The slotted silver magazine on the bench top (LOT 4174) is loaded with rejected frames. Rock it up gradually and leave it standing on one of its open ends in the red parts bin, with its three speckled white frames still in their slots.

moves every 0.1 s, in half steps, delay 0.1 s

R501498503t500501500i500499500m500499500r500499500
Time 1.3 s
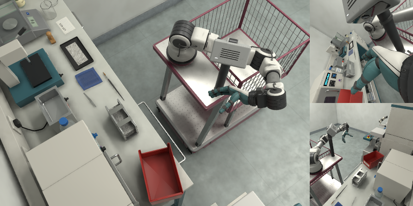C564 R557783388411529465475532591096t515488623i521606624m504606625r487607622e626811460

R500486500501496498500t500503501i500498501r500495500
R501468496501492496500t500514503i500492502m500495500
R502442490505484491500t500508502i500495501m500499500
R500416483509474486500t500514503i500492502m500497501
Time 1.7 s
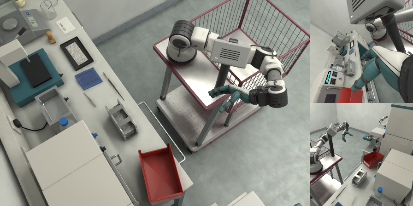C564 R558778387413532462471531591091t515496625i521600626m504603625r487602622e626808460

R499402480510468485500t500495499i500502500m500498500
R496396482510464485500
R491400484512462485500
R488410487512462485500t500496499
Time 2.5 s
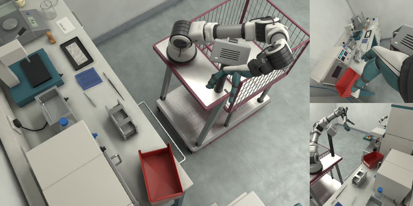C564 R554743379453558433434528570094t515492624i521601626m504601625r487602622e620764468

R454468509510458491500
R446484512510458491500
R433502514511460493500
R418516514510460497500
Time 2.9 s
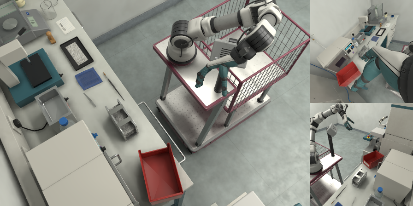C564 R544738380480567428417528549094t515492624i521601626m504601625r487602622e613747479

R403532513509458499500
R393548512510460502500
R389562506511464506500
R386570498507466509500e420428515
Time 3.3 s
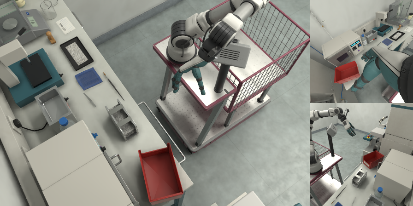C564 R523747382503572431406525523094t515492624i521601626m504601625r487602622e602732489

R391572489507470511500e410430501
R394572482506472513500e403434485
R397572472505474515500e393440471
R396572464504476517500e383446459
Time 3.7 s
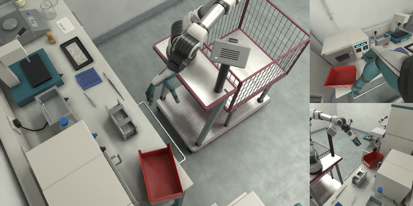C564 R499764379513577437401517501094t515492624i521601626m504601625r487602622e582716489

R408564460503480516500
R425552461501484513500
R436544461500486513500
R445536465500488513500e415486464
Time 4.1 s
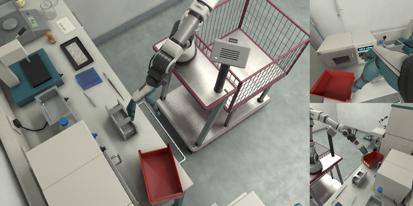C564 R480778370514580441401507486094t515492624i521601626m504601625r487602622e558707480

R452528467498488510500e426492468
R458524469497490507500e440498467
R460524475497492507500
R467522479498490506500
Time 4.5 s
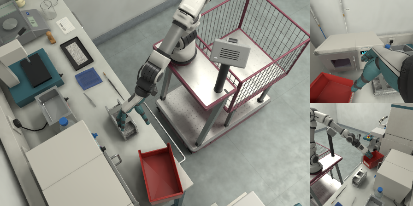C564 R470785363513580442403499477094t515492624i521601626m504601625r487602622e542705472

R470520483496490505500
R474518490494492504500
R478518496495494502500
R479514499496494500500
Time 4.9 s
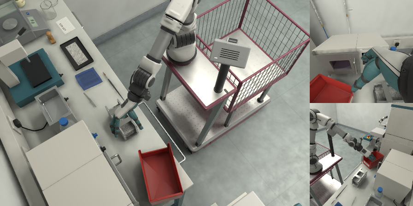C564 R463790359514579441404495471094t515492624i521601626m504601625r487602622e529705469

R482512504496494500500
R482512508496494499500
R484514513494494498500
R483514517493494497500e454502515
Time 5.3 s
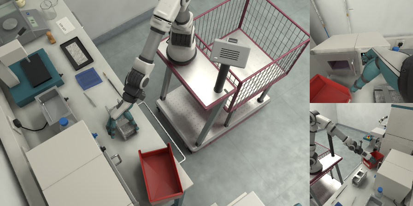C564 R458793360517577439406494467094t515492624i521601626m504601625r487602622e518704471

R480516525493494497500e456502516
R477522532491492495500e453504519
R469528548489490494500e452504521
R461538571486488491500e447506523
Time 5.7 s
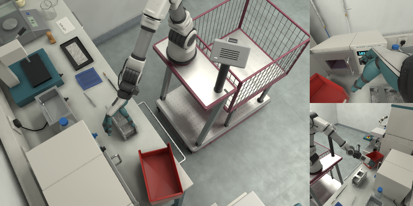C564 R453798366523573435408495462094t515492624i521601626m504601625r487602622e508705475

R455546592483488489500
R451550608481486487500
R451550614482486485500
R450548618484488486500
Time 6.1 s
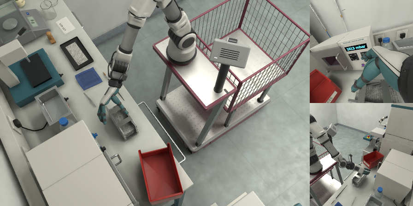C564 R444808387535561429411497454094t515492624i521601626m504601625r487602622e496707480

R452544612485488488500
R455542609485490488500
R460536596487492489500
R473524567492494493500
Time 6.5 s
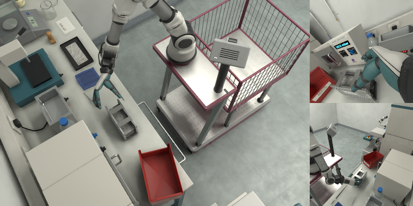C564 R434817411546549426415500447094t515492624i521601626m504601625r487602622e478713487

R485516541495496496500
R495506519
hold
hold
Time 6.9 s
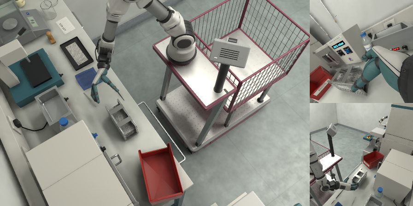C564 R431821419549545425416500445094t515492624i521601626m504601625r487602622e470717491

hold
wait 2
R504494495
hold
hold
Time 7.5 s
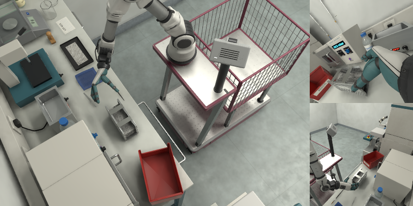C564 R431820418549545425416500445094t515492624i521601626m504601625r487602622e471717491

hold
R510502491
R520508480
R532516465
